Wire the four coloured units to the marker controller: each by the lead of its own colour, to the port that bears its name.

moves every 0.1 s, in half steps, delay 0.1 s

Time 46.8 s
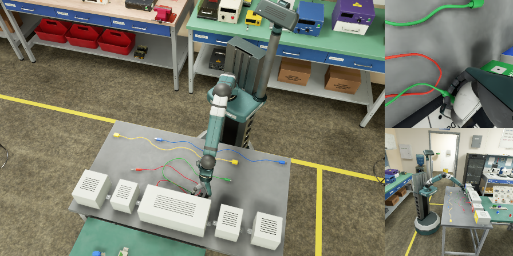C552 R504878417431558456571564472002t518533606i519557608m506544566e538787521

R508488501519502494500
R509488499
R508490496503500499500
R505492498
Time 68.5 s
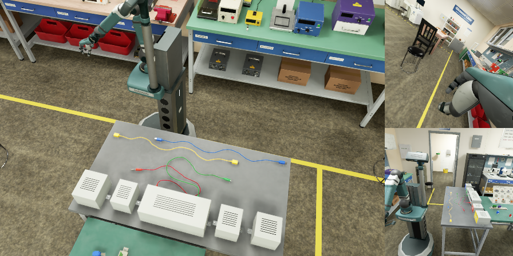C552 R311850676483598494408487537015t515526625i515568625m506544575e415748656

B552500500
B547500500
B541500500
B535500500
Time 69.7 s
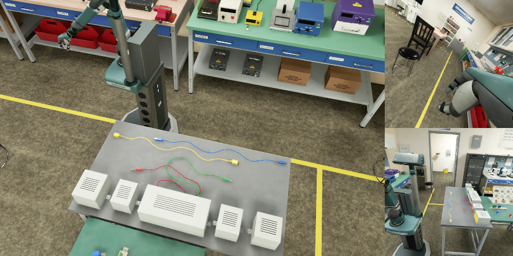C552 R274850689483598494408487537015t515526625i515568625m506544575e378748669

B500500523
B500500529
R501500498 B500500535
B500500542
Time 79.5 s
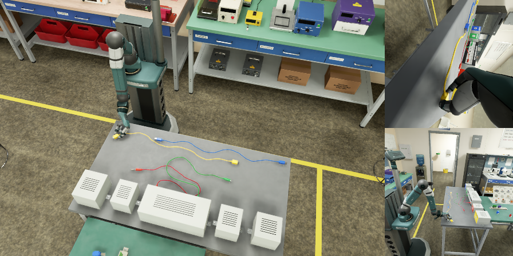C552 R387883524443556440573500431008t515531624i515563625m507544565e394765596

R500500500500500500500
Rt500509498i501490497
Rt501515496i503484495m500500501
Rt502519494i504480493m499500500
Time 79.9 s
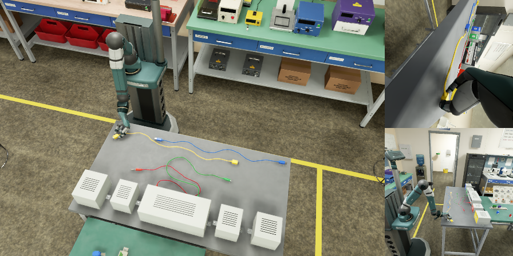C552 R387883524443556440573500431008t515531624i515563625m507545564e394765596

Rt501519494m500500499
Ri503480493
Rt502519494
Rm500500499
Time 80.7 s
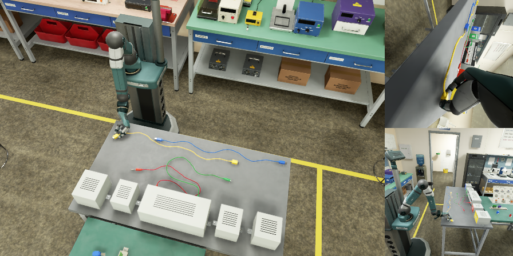C552 R387881524443556440573500431007t515532624i517563625m507545563e394763598

R496444488
R498466493500500500500
R499488497
hold
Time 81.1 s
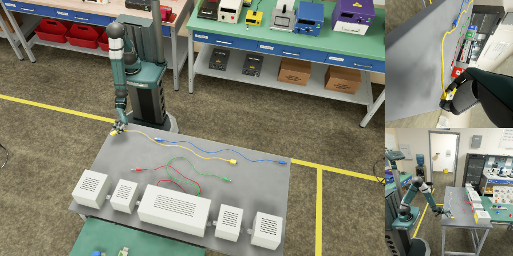C552 R386870522443556440572500431007t515532624i517563625m507545563e394757608

hold
Rt504519494
hold
hold
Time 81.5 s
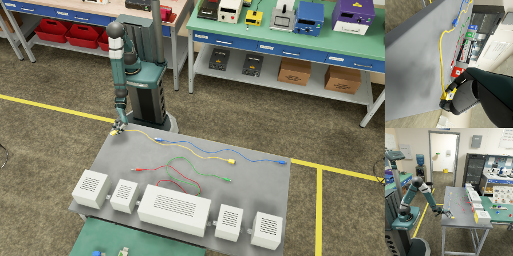C552 R386870522443556440572500431007t515532624i517563625m507545563e394757608

B501500500
B509500500
B524500500
B539500500
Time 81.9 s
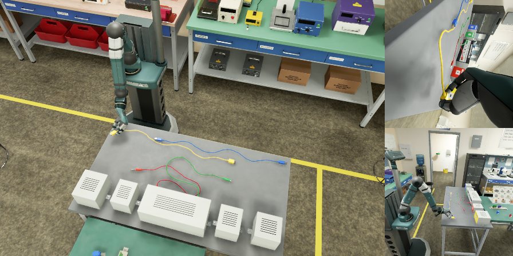C552 R386870521443556440572500431007t516531624i517562625m507545563e394757607

B549500500
B552500500
B549500500
B540500500
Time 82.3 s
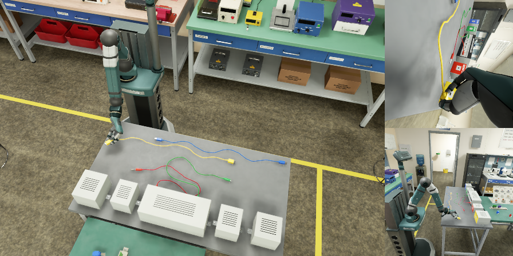C552 R380870501443556440572500431007t516531624i517562625m507545563e389757588

B525500500
hold
hold
hold
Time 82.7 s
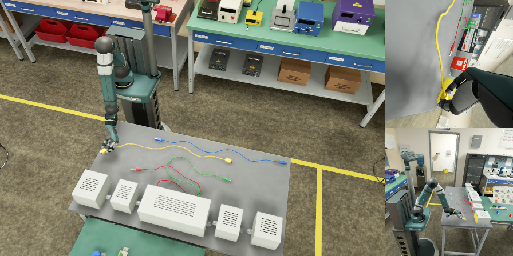C552 R377871490443556440572500431007t516531624i517562625m507545563e385757577

hold
hold
hold
R517490487500496500500
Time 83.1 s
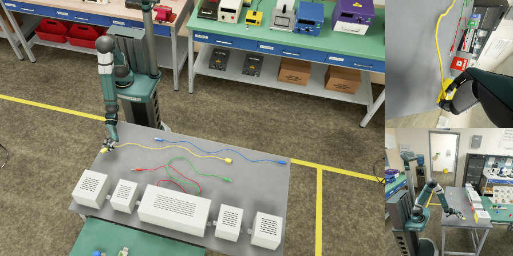C552 R377870490443556440572500431007t516531624i517562625m507545563e386757577

R536482475500492500500
R544478471501490498500
R547478470501490498500
R564476461501486498500
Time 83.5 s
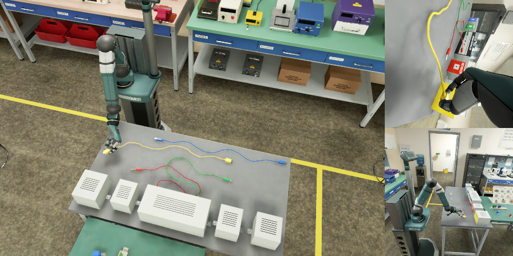C552 R383867486446556437576500434007t516531624i517562625m507545563e387757578

R586474449501484498500
R595478446501482498500
R598484450501482498500
R602488451501482498500
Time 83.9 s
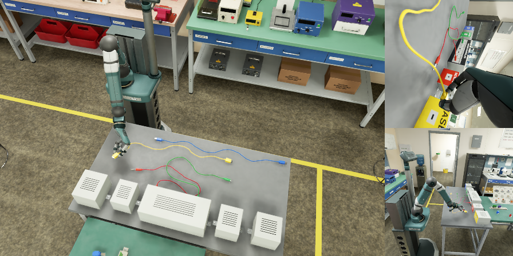C552 R400862476453557432582500443007t516531624i517562625m507545563e392758577

R601490453501484498500
R585494462501486498500
R566498474501490498500
R556500479499492497500
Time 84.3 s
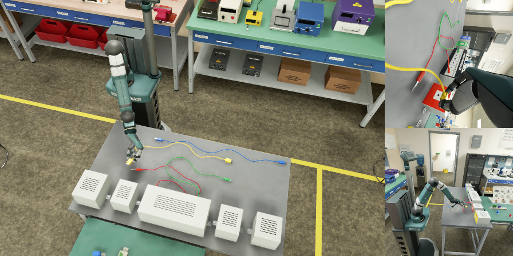C552 R420860466462558428588500453007t516531624i517562625m507545563e398761572

R554498479499492497500
R554500479500492500500
R554500479500492500500
R554500479501492498500
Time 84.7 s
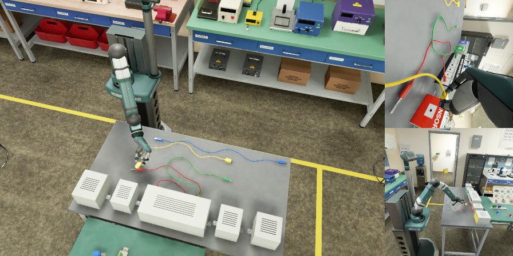C552 R431860461466558426591499458007t516531624i517562625m507545563e402764569

R557500476501494498500
R571502468501492498500
R584504460501490498500
R587508456501490498500
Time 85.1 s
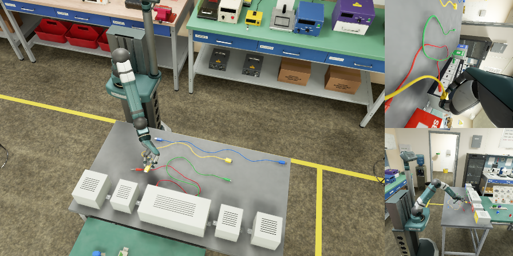C552 R444860455471559425593498463007t516531624i517562625m507545563e407769564

R582512459501490498500
R577516461500492500500
R571520461500494500500
R562524462501494498500t504520493i502481493
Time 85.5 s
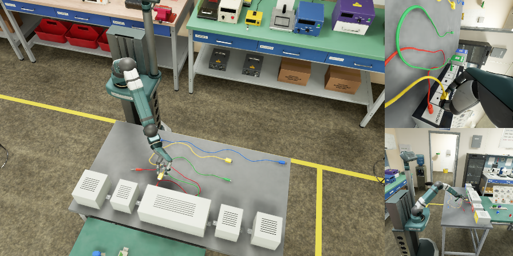C552 R462863445476560423595498469007t516531624i517562625m507545563e415779557

R551528463
R547532463
R542530466500496500500
R526518480
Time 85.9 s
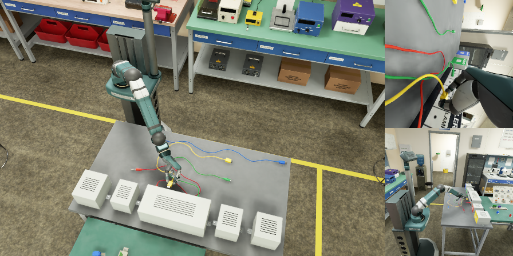C552 R474869436479561423596498472007t518531624i516562625m507545563e421791551

hold
R501498503499500497500
Rt501520493
hold
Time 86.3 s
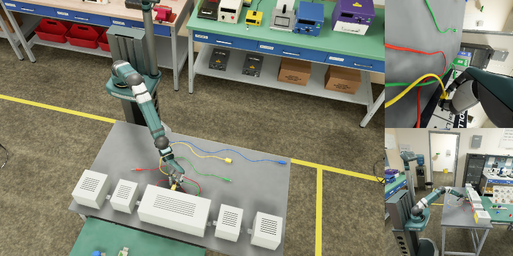C552 R477871434480561423596498473007t518531624i516562625m507545563e423796549

R499500497
R498502493502498507500
R498504487506496513500
R499506485508496513500
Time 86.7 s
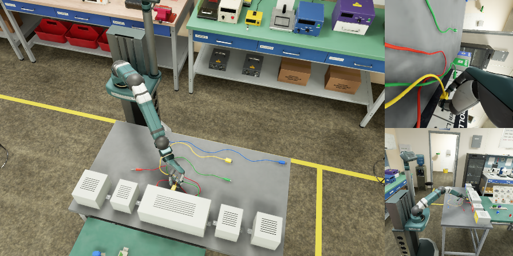C552 R477872433479560423596499473007t517531624i516562625m507545563e423797548

R498504487508496513500
R498502493
R499500497501498503500
hold
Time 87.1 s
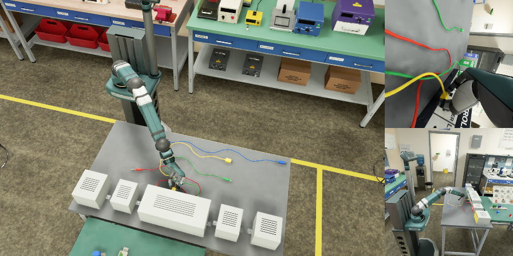C552 R477873431476562426597509476007t517531624i516562625m507545563e423801547

R500500500t501519493
R500500500500500500500
R498500495501502498500
R498500489499504496500
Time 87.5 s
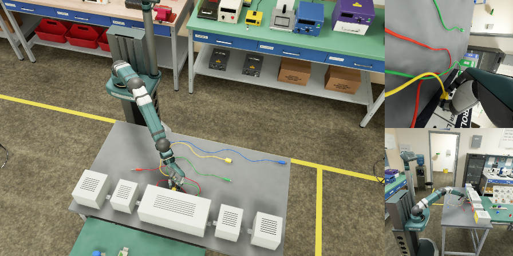C552 R477873431476562426597510476007t517531624i516562625m507545563e423801546

R498502487
R498500489
hold
Rt499519494
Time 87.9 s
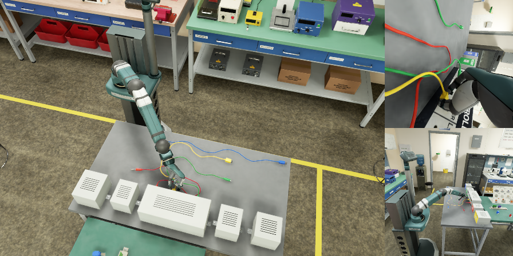C552 R477873429475563426596508475007t518531624i516562625m507545563e423804545

hold
hold
hold
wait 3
Rt498519494i503480493
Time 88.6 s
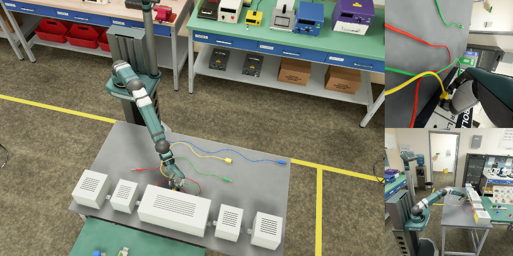C552 R477873428475563426596508475007t518531624i516562625m507545563e423804545

hold
hold
hold
hold
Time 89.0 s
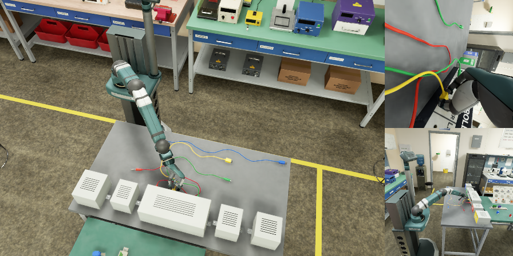C552 R477873428475563426596508475008t517531624i516562625m507545563e423804545

hold
hold
hold
Rt498520493
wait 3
R496500499490494505500
R496500501480490508500
R496498501478490509500
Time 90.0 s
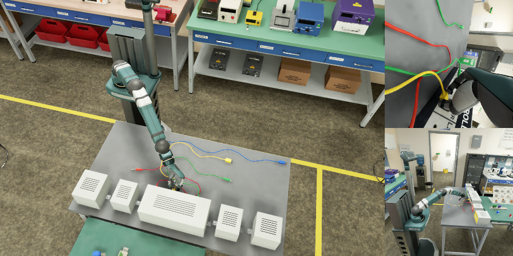C552 R476873429476560424597508476008t517531624i516562625m507545563e423803546

R496498501478490509500
R496498501475490510500
R496498499475490510500
R496498499485494507500
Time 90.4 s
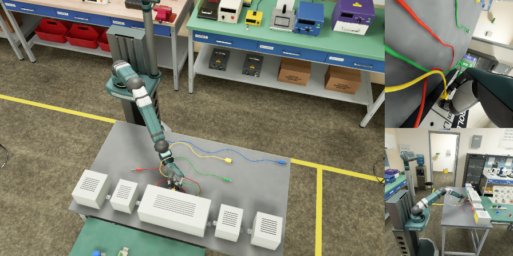C552 R476873429479545413598511482008t517531624i516562625m507545563e423801547

hold
hold
hold
hold
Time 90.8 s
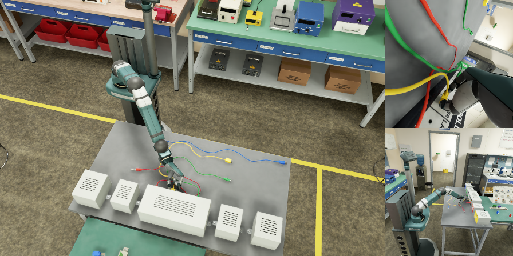C552 R476873429480539410598513484007t515531624i516562625m507545563e423800547

hold
hold
hold
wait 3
R501498498
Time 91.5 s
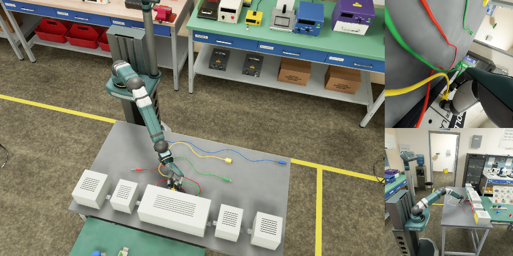C552 R476873429480539410598513484007t514531624i516562625m507545563e423800547

hold
Rt502519494
hold
hold
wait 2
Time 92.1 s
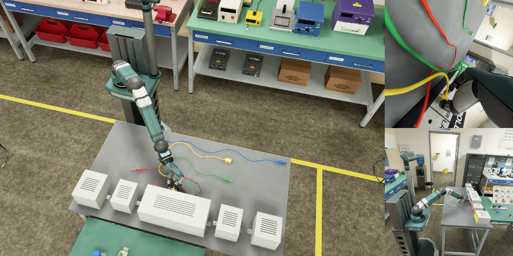C552 R476873429480539410598513484007t515531624i516562625m507545563e423800547

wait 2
R499500497496502492500
R499500496493504485500
R499502496494506481500t503520494i502481493
R499500497494506481500
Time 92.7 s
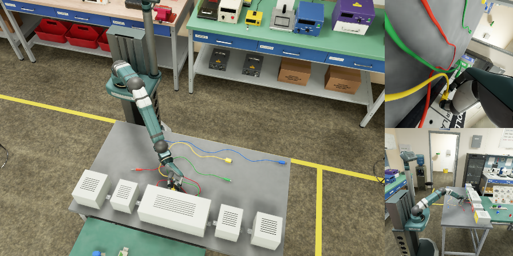C552 R476873429480538410598508482007t515531624i517562625m507545563e423801546

R499500497
hold
R499500497498500499500
hold
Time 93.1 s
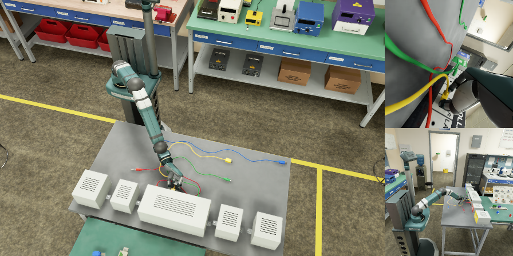C552 R476873428481537409598499479007t516531625i515562625m507545563e423802546

hold
hold
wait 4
Rt500519493
hold
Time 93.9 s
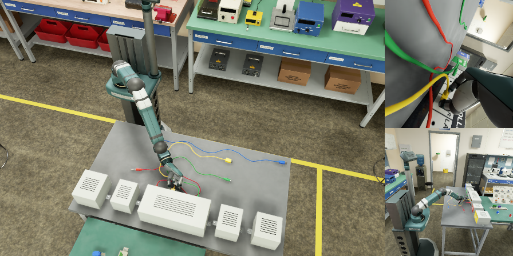C552 R476873428481537409598499479007t516531625i515562625m507545563e423802546

hold
hold
hold
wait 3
R499498497505500504500
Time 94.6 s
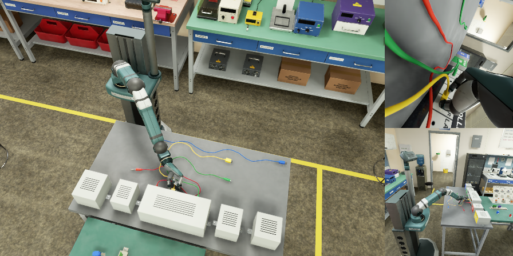C552 R476873428481537409598499479007t516531624i515562625m507545563e423802546

R499498496507498509500
hold
R499500497501500503500
R499500497
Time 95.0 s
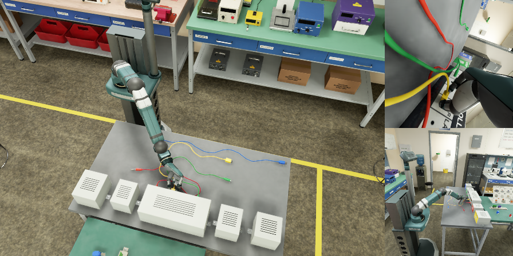C552 R476873428480539410598503480007t516531624i515562625m507545563e423801546

hold
hold
hold
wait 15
R499498496499500502500t502530488i506471487m500500501
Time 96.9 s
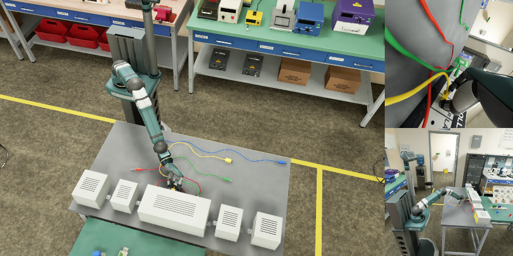C552 R476873428480539410598503480007t516531624i515562625m507545563e423801546

R500498494498498506500t504539481i508463479
R496500492t504540480i508462478
R494500492497500501500
R494500492m500500499
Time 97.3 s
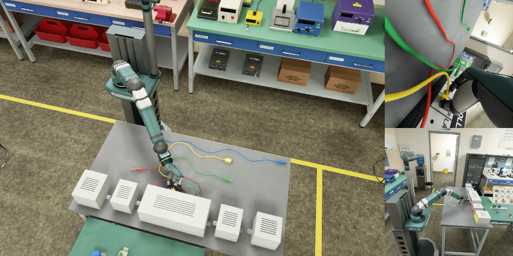C552 R475873427480538410598506481007t516532624i516561625m507545563e423802546

R496500492
R496500492
hold
hold
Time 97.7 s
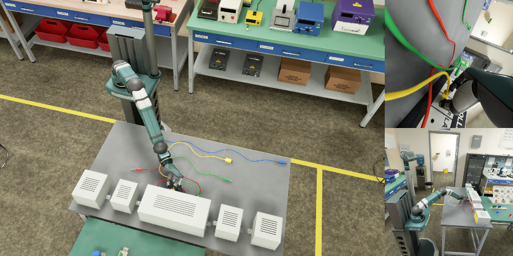C552 R475873427480537409598505481007t516532624i516561625m507545562e423802546

hold
R494498492501502498500
R492498487
R492500487501502498500
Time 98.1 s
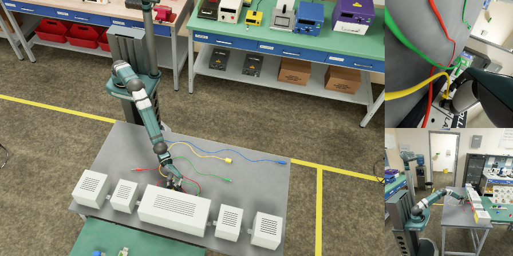C552 R475873426480538410598505480007t516532624i516561625m507545562e423803545

hold
hold
R492500487501502498500
R490500486
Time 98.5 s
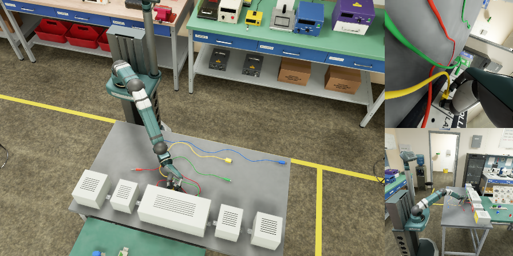C552 R475873426480538410598504480006t516532624i516561625m507545562e423803545

R488500485
R489500483500502500500
hold
hold
R494500494
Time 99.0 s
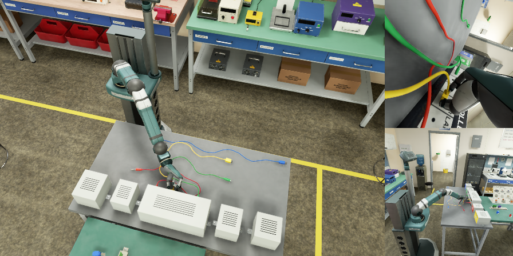C552 R475873426479539410598504479006t516532624i516562625m507545562e422803545

R498500499500500500500
R500500500
R498500499
hold
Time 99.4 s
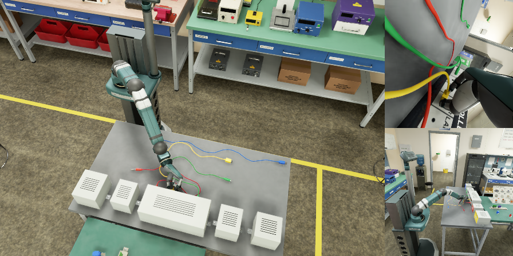C552 R475873426480540410598504479006t516532624i516562625m507545562e422803545

R498500499498500499500
hold
Rt505540480
Rt504531486i506470486
Rt501511497i502489497
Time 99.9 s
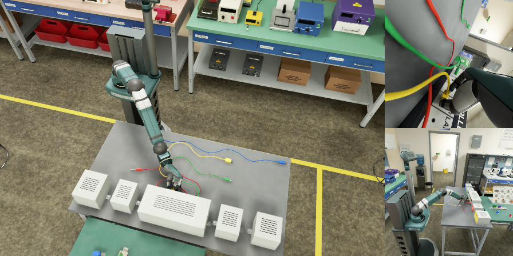C552 R475873426480539410598503479006t516532624i515562625m507545562e422803545

Rt500499500i500501500
R499498497t500497500i500503500
Rt500496500i500504500
R498500499t500493500i500506500m500499505
Rt500495500i500504500m500499506
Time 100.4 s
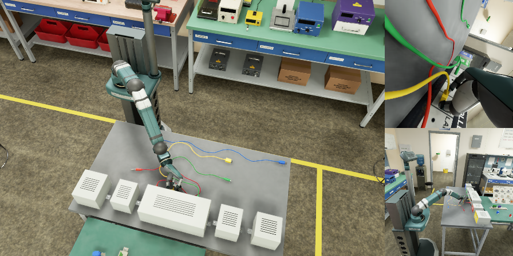C552 R475872426480539410598503479012t516528624i515565625m507545562e422803545

Rt500498500m500500506
Rm500500506
Ri500499500m499500506
R499498502m500500502
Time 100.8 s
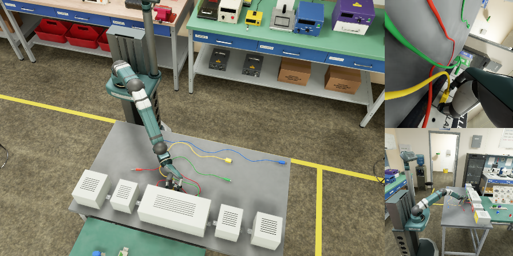C552 R475873426480539410598503479017t515524624i515569625m507544570e422803545

R503488510m500500502
R506478519500498500500
R506470525
R507464528502498501500
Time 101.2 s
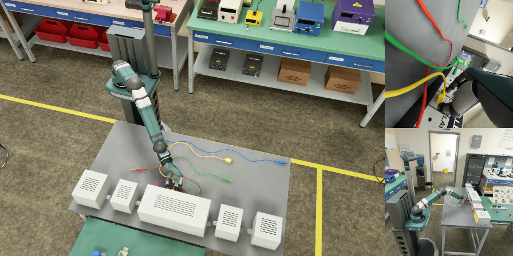C552 R475870428480539410598503480017t515524624i515569625m507543574e422800547

R508456530502496501500
R506454530
R503470520500498500500
hold
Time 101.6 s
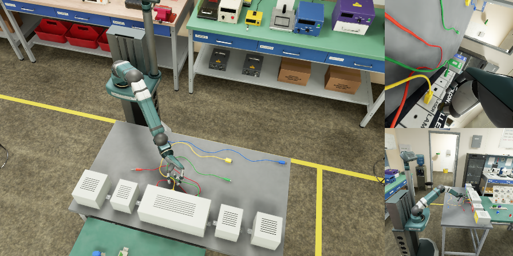C552 R477861435482539410598503482017t515524624i515569625m507543574e422790552

hold
hold
Ri500501500
Rt499496501i499506501
Rt499485502i499517502
